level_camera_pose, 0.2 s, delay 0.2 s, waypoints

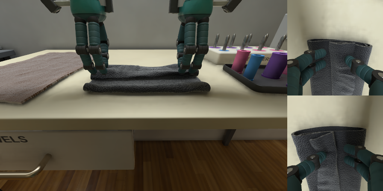R 97 82 290, 1 100 0, 1 0 -100, 31, tips 0 -25 145, 12 23 147, -12 23 146. L -99 81 287, 2 100 0, 0 0 100, 33, tips 0 26 146, 12 -24 146, -12 -24 147. Base. Head 0 30. Camera 928, 0 50 87, 100 0 0
R524520323501600500501500400031t500500500i500500500m500500500 L475520322502600500500500600033t500500500i500500500m500500500 B500500500 E500500

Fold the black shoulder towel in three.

R524520322501600500500500400031t500499500 L475520321502600500500500600030t500499500i500501500m500501500
